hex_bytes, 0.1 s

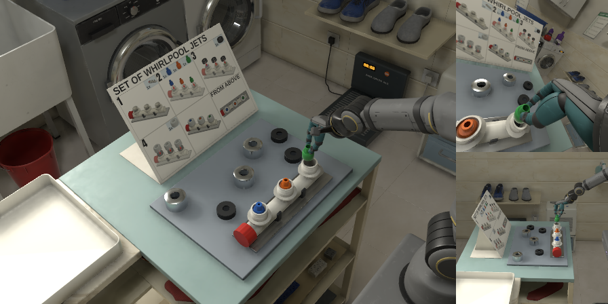R 152 844 864, -30 95 -5, -14 0 99, 5, tips 13 24 104, 13 48 106, 5 37 55. Base. Camera 1849, -4 70 71, 100 6 0

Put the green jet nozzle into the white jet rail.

7FC80080D800800800FFF800800800800800800800800800800800800
